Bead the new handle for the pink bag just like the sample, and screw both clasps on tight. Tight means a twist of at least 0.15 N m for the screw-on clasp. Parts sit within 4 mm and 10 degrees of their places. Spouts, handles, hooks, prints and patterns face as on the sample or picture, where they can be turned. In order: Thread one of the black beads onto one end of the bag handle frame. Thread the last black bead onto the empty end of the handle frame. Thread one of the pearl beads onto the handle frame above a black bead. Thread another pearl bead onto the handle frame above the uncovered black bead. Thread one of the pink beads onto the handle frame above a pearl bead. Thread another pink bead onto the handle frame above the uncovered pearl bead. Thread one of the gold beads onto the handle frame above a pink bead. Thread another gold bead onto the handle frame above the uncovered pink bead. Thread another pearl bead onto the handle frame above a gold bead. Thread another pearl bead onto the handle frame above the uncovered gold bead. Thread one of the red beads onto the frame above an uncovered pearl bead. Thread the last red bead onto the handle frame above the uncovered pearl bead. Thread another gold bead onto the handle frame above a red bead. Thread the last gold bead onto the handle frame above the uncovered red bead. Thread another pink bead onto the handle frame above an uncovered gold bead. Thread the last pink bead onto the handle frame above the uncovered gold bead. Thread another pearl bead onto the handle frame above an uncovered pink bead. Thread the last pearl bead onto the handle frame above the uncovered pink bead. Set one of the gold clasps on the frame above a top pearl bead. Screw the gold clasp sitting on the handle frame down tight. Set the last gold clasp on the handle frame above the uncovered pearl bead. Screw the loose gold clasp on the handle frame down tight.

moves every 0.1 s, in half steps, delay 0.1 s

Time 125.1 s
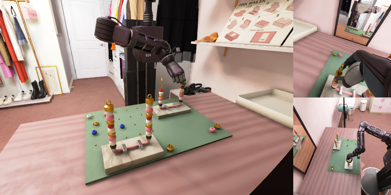C524 R545555413541591511524500403009t513524604i513553606m506537556r492535550l482534545e459497411

hold
R499500502t500503499i500497499
Rt501500500i500499500
R499502502t500498500i500502500
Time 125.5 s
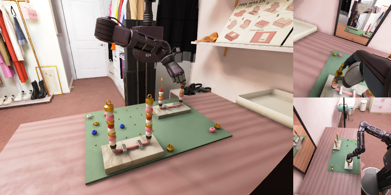C524 R545555413541591510524500403009t513523604i513553606m506537556r492535550l482534545e459497411

R497500501t500496500i500504500
R490488498t499492500i500510500m500500502r500500501l500500501
R478472496t500495500i500508500m500499503r500500502l500499503
R458454486t500497500m500500504
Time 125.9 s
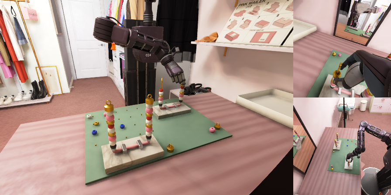C524 R543552412541591510524500403020t513517604i513561606m506537558r492535551l482533546e456496411

R439444476500498500500i500501499m499500504r500500502l501499503
R420446469e395472536
R407456463i500499500r500500502e389482547
R399474462m500500501l500500501e386504554
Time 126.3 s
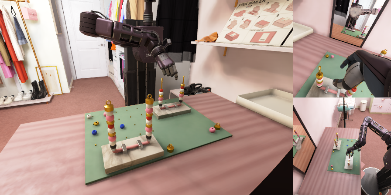C524 R527542406541591511525500403021t513516604i513562605m505537562r492535553l482532549e437491418

R394492463499502502500e390520560
R394512465499506502500r500500501e402532563
R395528467500510500500e414536565
R398540469500512500500r500499501e422540566
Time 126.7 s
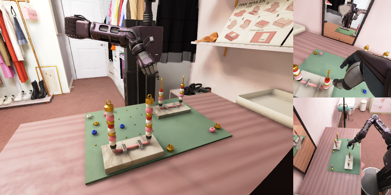C524 R506544398541591509522500402021t513516604i513562606m505537562r492534555l482532550e416496430

R401546472499514502500
R401552472499516502500
R403556475499516502500
R404558475500518500500
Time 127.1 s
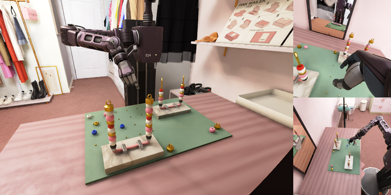C524 R486554392542591505512500401021t513516604i513562606m505537562r492534555l482532550e404505443

R406560478500518500500
R404560477500520500500
R404558477499522502500
R404556475499524502500
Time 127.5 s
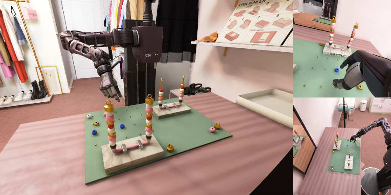C524 R468564388542591500500500400021t513516604i513562606m505537562r492534555l482532550e399509451

R404556475499524502500
R409552475500520500500
R417548476500518500500
R437538480500512500500
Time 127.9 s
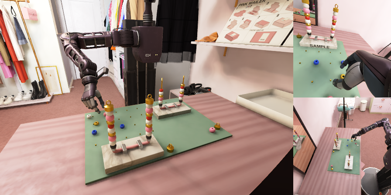C524 R447577381542591493484500401021t513516604i513562606m505537562r492534555l482532550e396511458

R458526486499508502500e501492492
R481512493
hold
hold
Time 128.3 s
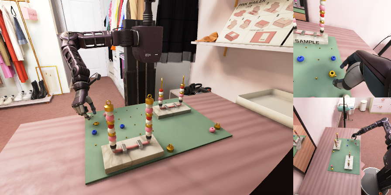C524 R441580379541591492481500402021t513516604i513562606m505537562r492534555l482532550e397510457

hold
R508506497
R516514493
R521524489
R523528490
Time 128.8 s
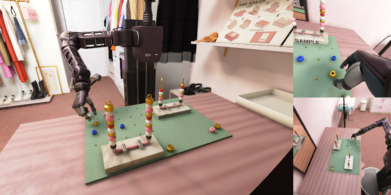C524 R443582379541591492481500402021t513516604i513562606m505537562r492534555l482532550e397510455

R518530492
R512524496
R504514500
hold
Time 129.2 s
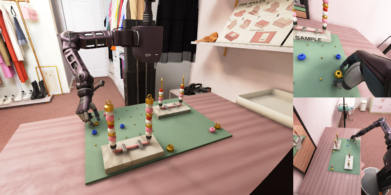C524 R446588377541591492481500402021t513516604i513562606m505537562r492534555l482532550e401510449

R502500501
hold
hold
Rt500505500i500494500
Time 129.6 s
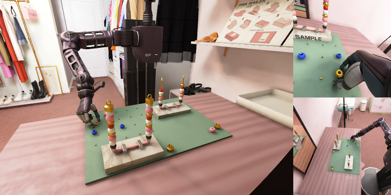C524 R446588377541591492481500402021t513516604i513562606m505537562r492534555l482532550e401510449

hold
Rt500505500i500494500
Rt500504500i500494500
Rt500504500i500494500
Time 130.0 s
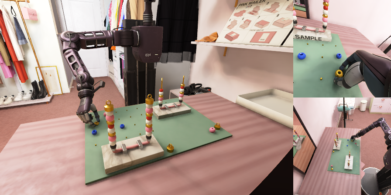C524 R446588377541591492481500402012t513522604i513555606m505537562r492534555l482532550e401510449

Rt499504500i500494500
Rt499503499i500496498
Rt500507498i501492497m500500498r500500498l500501499
Rt501509497i502490496m500500497l501500498
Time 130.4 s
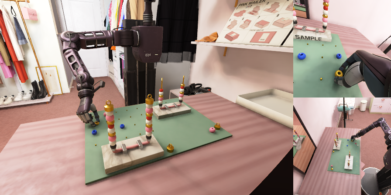C524 R446588377541591492481500402010t513522605i513552605m505537562r492534555l482533550e401510449

Rt501510497r500500497
R502498501i501491498m500500497l501500498
R502494501m500500497r500500498l500500498
R504486501t501509498r500500498l500500498
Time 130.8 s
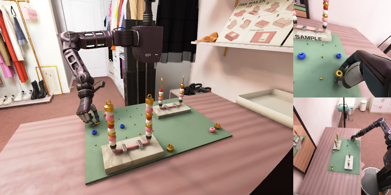C524 R446588377541591492481500402009t513523604i513552606m505537558r492534552l483533547e401510449

R506474502500498500500
R519460507500496500500m500500497r500500498l500500498
R539444515500492500500
R558434521500488500500r500500498l500501498
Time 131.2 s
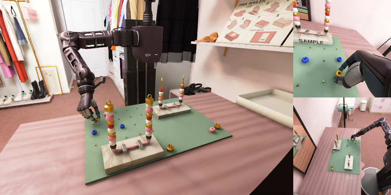C524 R448582378541591492482500402009t513523604i513552606m505537556r492533550l482533545e399510451

R576434526500484500500m500500498
R586438527500480500500
R590440529500476500500t500509498m500501498r499501499l500501499
R590442529500472500500
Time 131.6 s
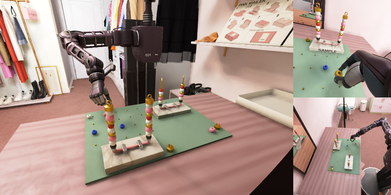C524 R465568384542591498496500400009t513523604i513552606m505537553r492534548l482534544e399509451

R590440529500470500500
R589440531500470500500
R589440531501472498500r500501499l500501500
R589440531501474498500
